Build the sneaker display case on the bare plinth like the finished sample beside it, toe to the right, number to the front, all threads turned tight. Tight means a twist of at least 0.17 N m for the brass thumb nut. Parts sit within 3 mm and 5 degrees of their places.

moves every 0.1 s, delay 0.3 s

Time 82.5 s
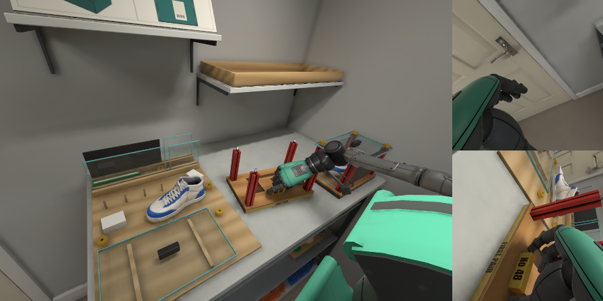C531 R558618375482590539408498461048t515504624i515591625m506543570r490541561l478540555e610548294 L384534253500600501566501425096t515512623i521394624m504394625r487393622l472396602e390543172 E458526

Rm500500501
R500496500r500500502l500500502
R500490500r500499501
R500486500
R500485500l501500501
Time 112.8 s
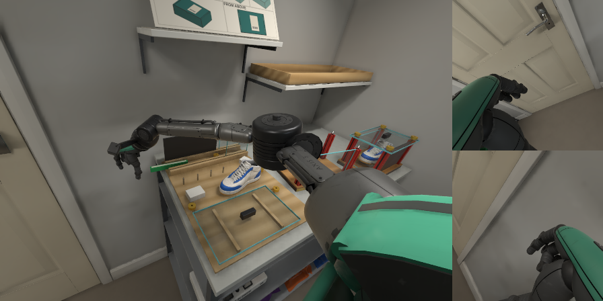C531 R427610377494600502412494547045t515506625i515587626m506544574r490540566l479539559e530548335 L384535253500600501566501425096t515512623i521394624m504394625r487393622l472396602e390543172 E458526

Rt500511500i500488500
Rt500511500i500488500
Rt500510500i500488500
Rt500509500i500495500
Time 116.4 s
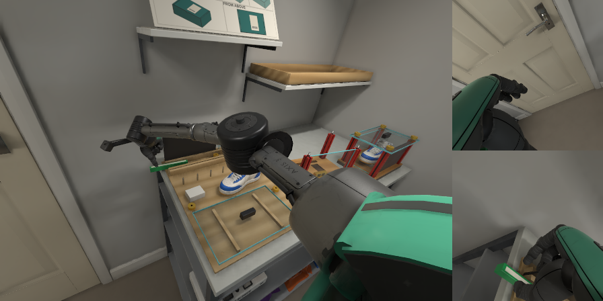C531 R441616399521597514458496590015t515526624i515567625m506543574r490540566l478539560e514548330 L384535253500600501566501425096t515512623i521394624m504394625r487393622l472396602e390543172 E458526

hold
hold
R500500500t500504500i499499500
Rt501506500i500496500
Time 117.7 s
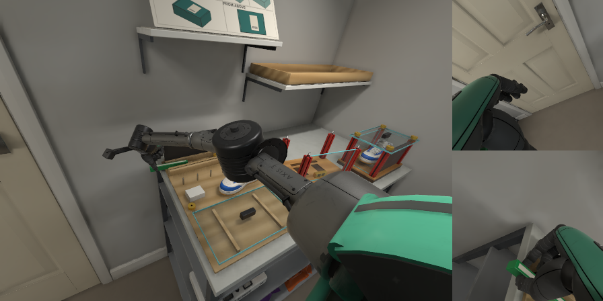C531 R441621400521597514458496590003t515534625i516561626m506543574r490540566l478539560e512552328 L384535253500600501566501425096t515512623i521394624m504394625r487393622l472396602e390543172 E458526

R500492500m500500497r500500497
R500485500i502488496m500500497r500500497l501500497e503488502
R501481500m500500497
R501481499m500500497r500500497
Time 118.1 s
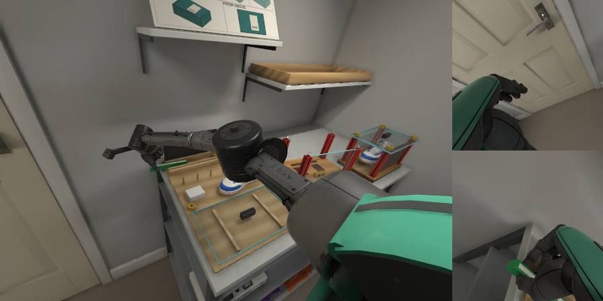C531 R441621400521597514458496591001t515535624i516559625m506544572r490540563l479539557e512552328 L384535253500600501566501425096t515512623i521394624m504394625r487393622l472396602e390543171 E458526

R500488499m500500497r500500497l500500498
hold
Rm500500497r500501497l500500498
hold
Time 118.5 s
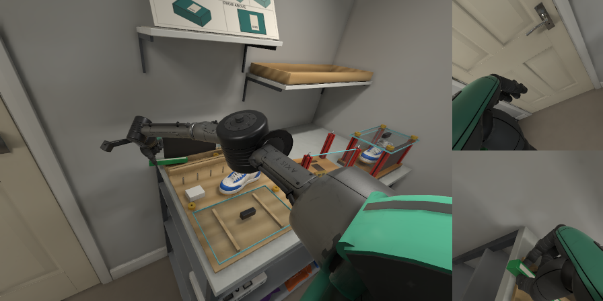C531 R441614400521597514458496590001t515535624i516559625m507544568r490540560l479539555e514547329 L384535253500600501567501425096t515512623i521394624m504394625r487393622l472396602e390543172 E458526

Rm500500497l500501499
R501496496
R502492490m500501498r499501499l500501499
R508484481499500499500
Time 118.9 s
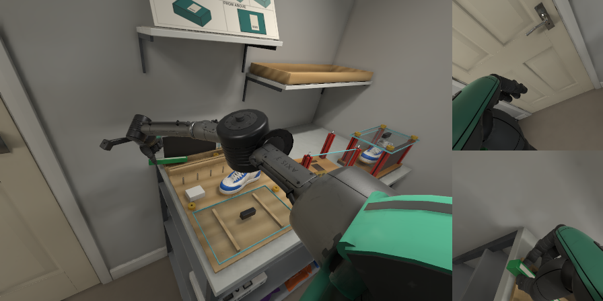C531 R441614400521597514458496590001t515535624i516559625m507544565r490540557l479539552e514547329 L384535253500600501566501425096t515512623i521394624m504394625r487393622l472396602e390543172 E458526

R516476470498501499500
R529471467497501498500r500502499l500501499
R541473471496501498500e550475509
R551477480496502497500
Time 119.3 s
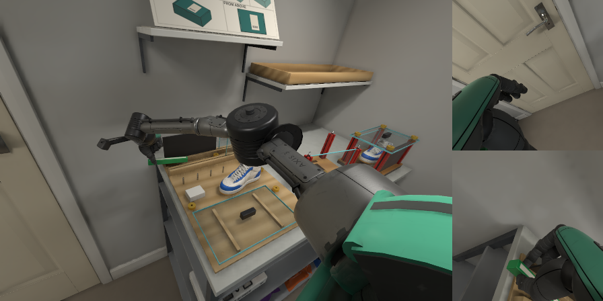C531 R443610394522597514458497591002t515535624i516559625m507545563r490541556l478541551e518544331 L384535253500600501566501425096t515512623i521394624m504394625r487393622l472396602e390543171 E458526

R556481488496502497500
R559485495
R560486499497501498500
R560487502497501498500
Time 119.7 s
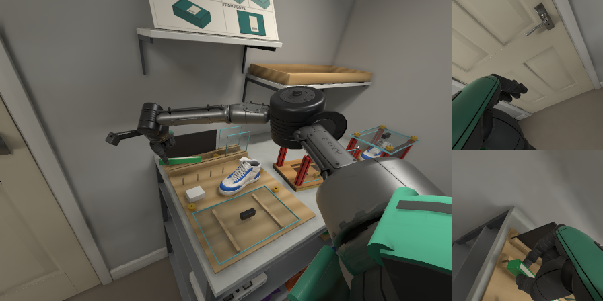C531 R459600384524597510459501591002t515535624i516559625m507545563r490543556l478542551e536535335 L384535253500600501566501425096t515512623i521394624m504394625r487393622l472396602e390543172 E458526

R560488504497501498500
R561489507498501498500
R560489509498501498500
R560489510498501498500
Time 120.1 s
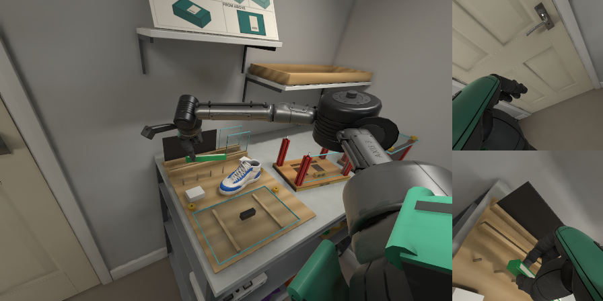C531 R482595384526596506460505592002t515535624i516559625m507545563r490543556l478542551e559534334 L384535253500600501566501425096t515512623i521394624m504394625r487393622l472396602e390543171 E458526

R559488512498501499500
R558488513498501499500
R557488514498501499500
R557488515498501498500
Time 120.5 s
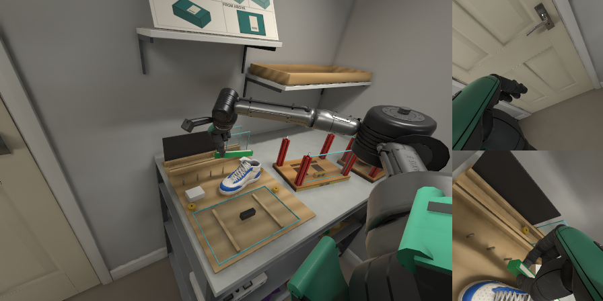C531 R506590387528596504462508592002t515535624i516559625m507545563r490543556l478542551e578538328 L384535253500600501566501425096t515512623i521394624m504394625r487393622l472396602e390543171 E458526

R558488516
R557488518498501498500
R556488519
R555488520498501499500e509507490
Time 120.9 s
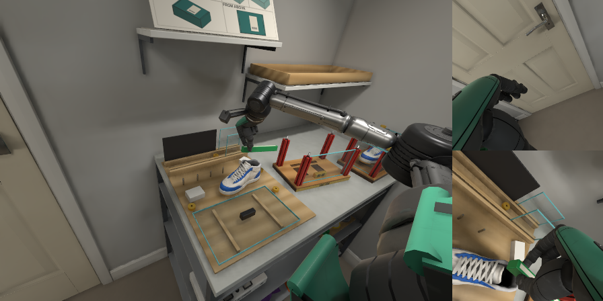C531 R529586393529596501463511592002t515535624i516559625m507545563r490543556l478542551e591542319 L384535253500600501566501425096t515512623i521394624m504394625r487393622l472396602e390543171 E458526

R555488521e506506493
R555489524498501498500e501503497
R554490526
R553496528498501498500
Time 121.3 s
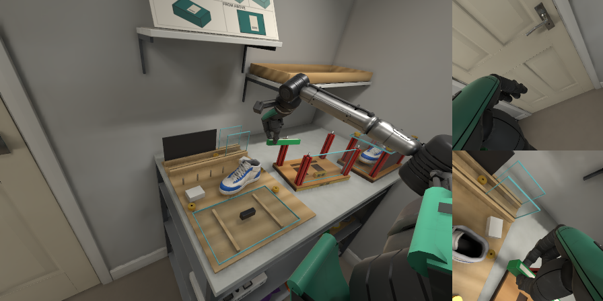C531 R552580401530595498464513592002t515535624i516559625m507545563r490543556l478542551e597544314 L384535253500600501567501425096t515512623i521394624m504394625r487393622l472396602e390543171 E458526

R551502530498501498500
R544514531498501498500t502513496
R535530530498501497500e481491517
R525544525e481494516
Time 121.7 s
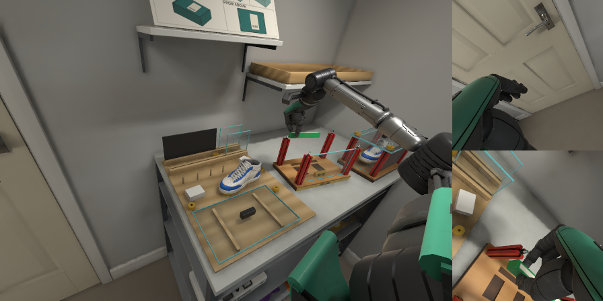C531 R574577411532595495465517592002t515535624i516559625m507545563r490543556l478542551e597544314 L384534253500600501566501425096t515512623i521394624m504394625r487393622l472396602e390543172 E458526

R515553518499501498500e483498515
R508558510
R503558506500501499500
R501550504500501499500
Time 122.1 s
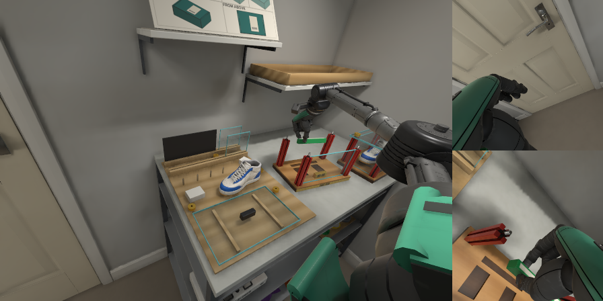C531 R587591422534594491467521592002t515536624i516560625m507545563r490543556l478542551e589542321 L384535253500600501566501425096t515512623i521394624m504394625r487393622l472396602e390543171 E458526

R500537502
R499521501
R499509500
hold
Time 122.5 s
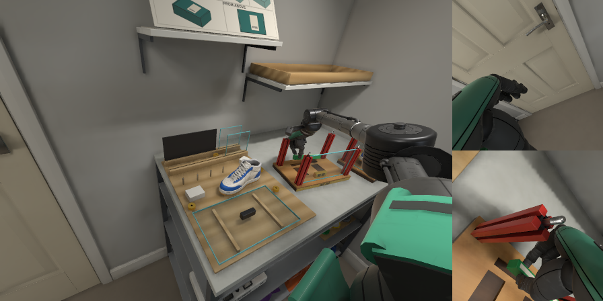C531 R589612424535593489469523592002t516536624i516560625m507545563r490543556l478542551e583544325 L384535253500600501567501425096t515512623i521394624m504394625r487393622l472396602e390543171 E458526

hold
R499500499500499499500
R498500498501498498500
R497500498502498498500
R497500498502498498500
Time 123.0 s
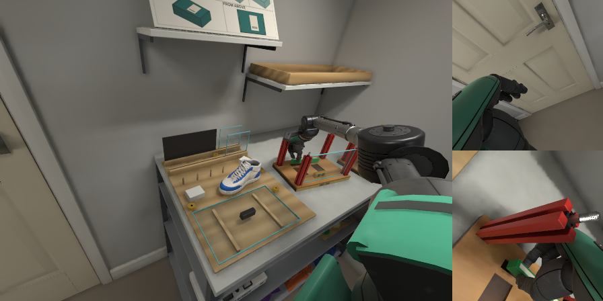C531 R588616424535593490469522592002t516536624i516560625m507545563r490543556l478542551e581546326 L384535253500600501566501425096t515512623i521394624m504394625r487393622l472396602e390543172 E458526

R498503498
R499505499
R500505501501500500500
R499502503503500501500
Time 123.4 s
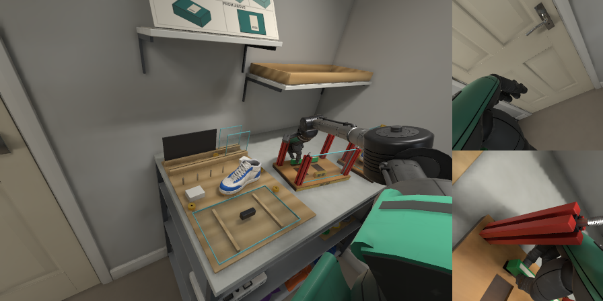C531 R587616424537592492467521592002t516536624i516560625m507545563r490543556l478542551e583546325 L384535253500600501567501425096t515512623i521394624m504394625r487393622l472396602e390543172 E458526

R500501500508500503500
R502500497513500505500
R503501494514500506500
R502501495512500505500
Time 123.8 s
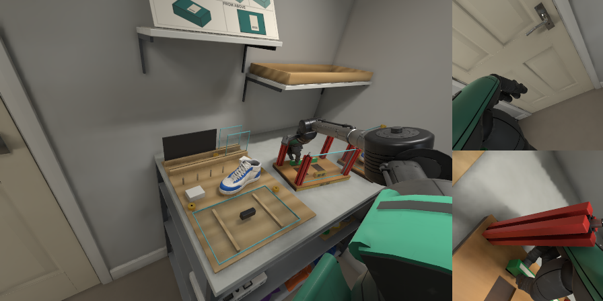C531 R587618424538592494466519592002t516536624i516559625m507545563r490543556l478542551e584546324 L384535253500600501566501425096t515512623i521394624m504394625r487393622l472396602e390543171 E458526

R502502497507500503500
R503502499
R503502500501500501500
R503503500
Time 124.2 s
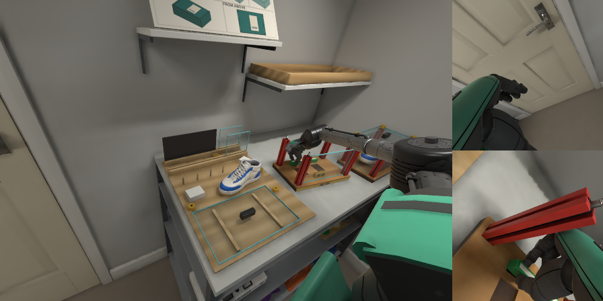C531 R587618424531594510466501594002t516536624i516560625m507545563r490543556l478542551e593547317 L384535253500600501566501425096t515512623i521394624m504394625r487393622l472396602e390543172 E458526

R502504500500500501500
R501504500499500501500
hold
hold
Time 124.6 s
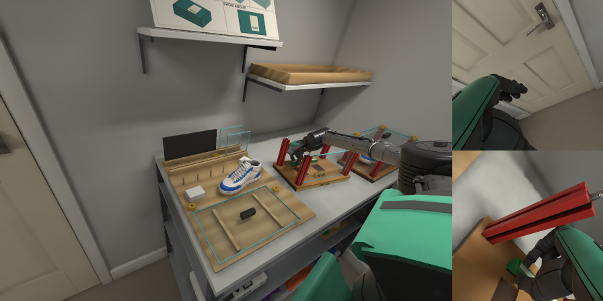C531 R588618423530595513466497594002t516536624i516559625m507545563r490543556l478542551e595547316 L384535253500600501567501425096t515512623i521394624m504394625r487393622l472396602e390543172 E458526

R502501500
R502499500
R503499501
R503499501
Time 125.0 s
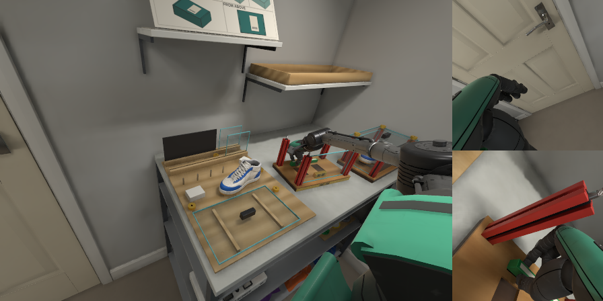C531 R588618424528595513466497594002t515536624i516559625m507545563r490543556l478542551e595547316 L384535253500600501567501425096t515512623i521394624m504394625r487393622l472396602e390543172 E458526

R502500501
R501501500
R501503500
R500504500
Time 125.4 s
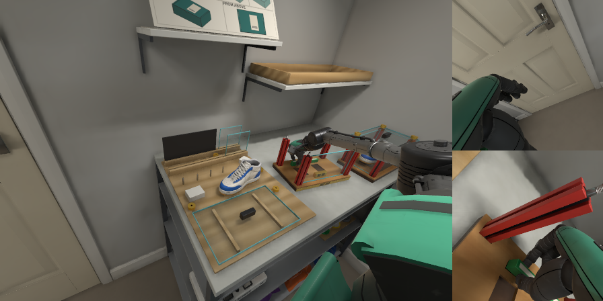C531 R589618423529595513466498594002t516536624i516559625m507545563r490543556l478542551e595547315 L384535253500600501566501425096t515512623i521394624m504394625r487393622l472396602e390543171 E458526

hold
hold
hold
Rt500510497i501491497
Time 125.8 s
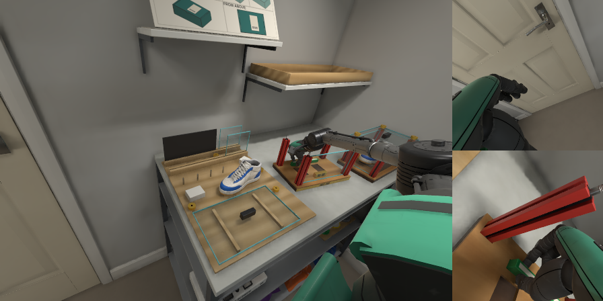C531 R589619424529595513466498594002t516536624i516559625m507545563r490543556l478542551e595547316 L384535253500600501566501425096t515512623i521394624m504394625r487393622l472396602e390543172 E458526

Rt500503499i500497499
Rt500499500i500501500
R501500500i500501500
Rt500498500i500502500
Rt500497500i500502500
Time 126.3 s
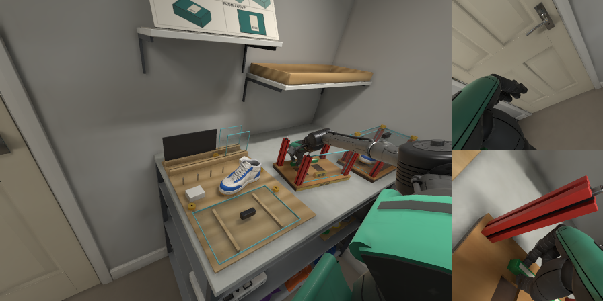C531 R589619424529595513466498594002t516536624i516560625m507545563r490543556l478542551e595547316 L384535253500600501566501425096t515512623i521394624m504394625r487393622l472396602e390543172 E458526

Rt500493500i500505500m500500502r500499501l500499501
Rt500492500m500500504r500499502
Rt499492500m500499504r500498506l500499504
Rt499497500m500498508r500499505l501499504
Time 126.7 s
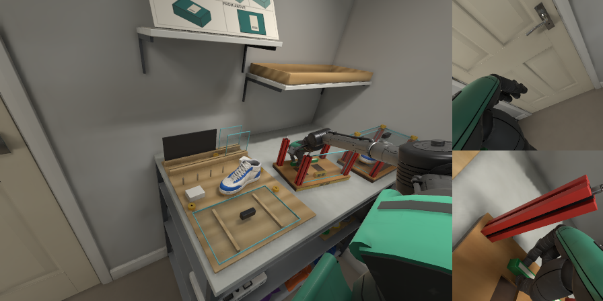C531 R589619423529595513466498594005t516534624i516562625m507545563r490543556l478542551e595547316 L384535253500600501567501425096t515512623i521394624m504394625r487393622l472396602e390543172 E458526

Ri499500500m500498505r500499503l501499506
Rm500499504r500498503
Rt500501500m500500502r500498503l500499504
R500499500r500499503l500500502
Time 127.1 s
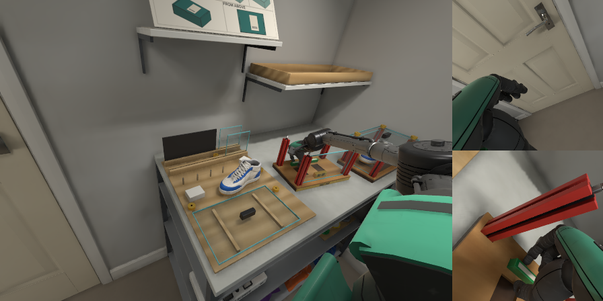C531 R589619423529595513466498594015t515526624i516567625m507544568r490541560l478540554e595547316 L384535253500600501567501425096t515512623i521394624m504394625r487393622l472396602e390543172 E458526

R500497500m499501502
R500491500r500501501
R500482500500501500500r500501501
R500468502500505502500m500501501r500501501
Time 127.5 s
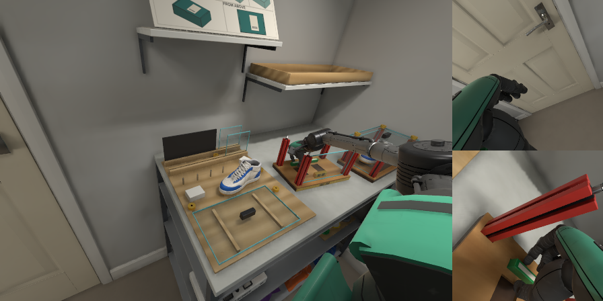C531 R589619423529595513466498594014t515526624i515567625m507542572r490539564l478539559e595547316 L384535253500600501566501425096t515512623i521394624m504394625r487393622l472396602e390543172 E458526

R499455505500511504500
R497449511500515505500r500500501
R493450518501518505500
R483457525501519505500
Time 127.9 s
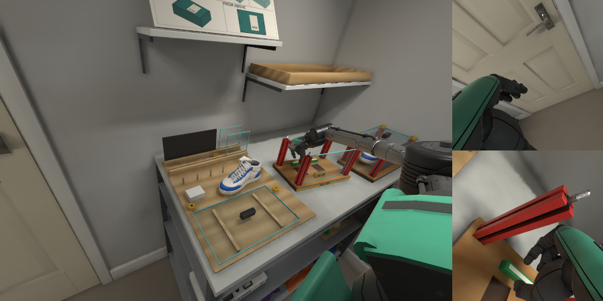C531 R589612424528595512468498595014t515527624i515567625m506543573r490540565l478539559e596547315 L384535253500600501567501425096t515512623i521394624m504394625r487393622l472396602e390543171 E458526

R472465528501519506500e464485529
R458478523501518506500e462484528
R450488514501518505500
R446502503501518504500
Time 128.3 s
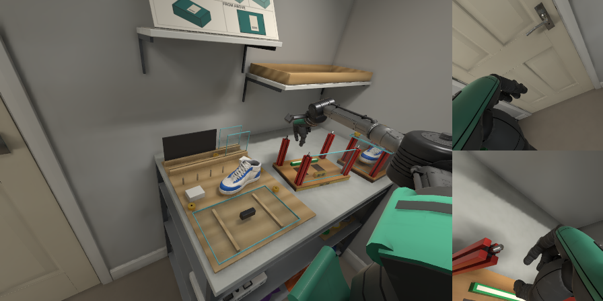C531 R586593430523597507491495599014t515527624i515567625m506544574r490540566l478539559e591544319 L384535253500600501566501425096t515512623i521394624m504394625r487393622l472396602e390543172 E458526

R445509495501518505500
R447517488501519506500
R450521483501519506500
R454525481501519506500
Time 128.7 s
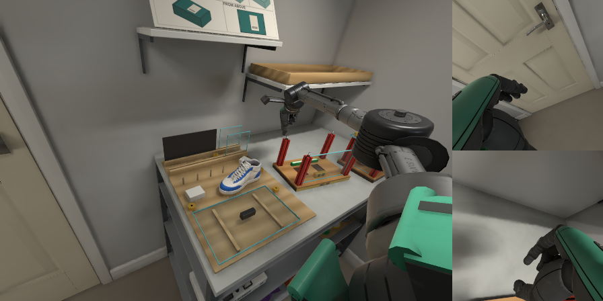C531 R567588436517599503516494598014t515527624i515567625m506544574r490540566l478539559e577539328 L384535253500600501567501425096t515512623i521394624m504394625r487393622l472396602e390543171 E458526

R458527480501519506500
R464530481501518506500e482503508
R471530484500517506500e482503506
R482524489500513505500
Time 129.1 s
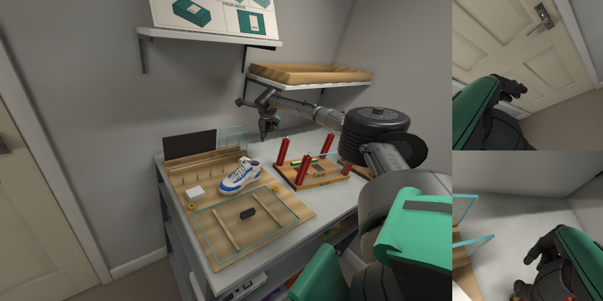C531 R547596430510600501541495591014t515527624i515567625m506544574r490540566l478539559e571540331 L384535253500600501567501425096t515512623i521394624m504394625r487393622l472396602e390543172 E458526

R491517494500509503500
R498508498
R499502499500502501500
R500499500
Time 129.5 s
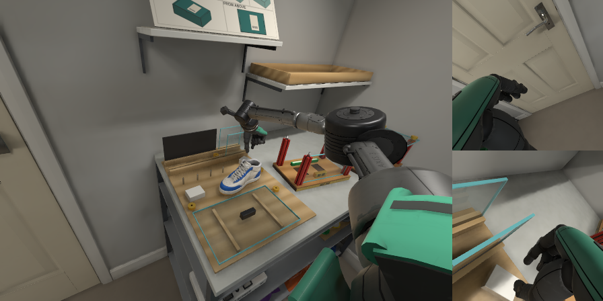C531 R535607424503600501561498579014t515527624i515567625m506544574r490540566l478539559e565541333 L384535253500600501566501425096t515512623i521394624m504394625r487393622l472396602e390543172 E458526

hold
hold
Rt500493500i500507500
Rt500488500i500512500
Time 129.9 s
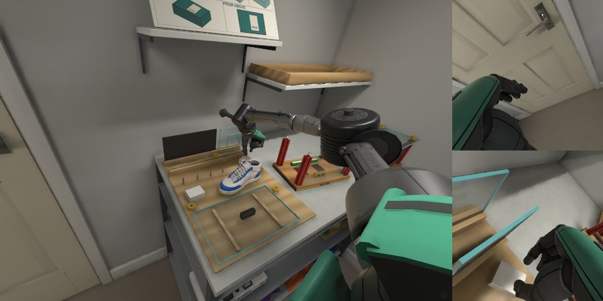C531 R534610423501600501565498576014t515527624i515567625m506544574r490540566l478539559e564542333 L384535253500600501566501425096t515512623i521394624m504394625r487393622l472396602e390543172 E458526

Rt500487500i500513500
hold
hold
hold
hold
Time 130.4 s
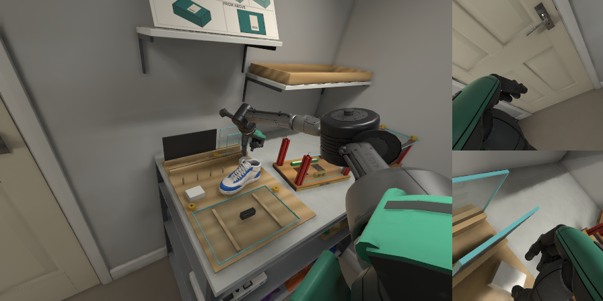C531 R534610423501600501565499576029t515517624i515577625m506544574r490540566l478539559e564542333 L384535253500600501567501425096t515512623i521394624m504394625r487393622l472396602e390543172 E458526

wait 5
R501503499
R502509497501499501500
R503517496501498501500
R503524496502498501500
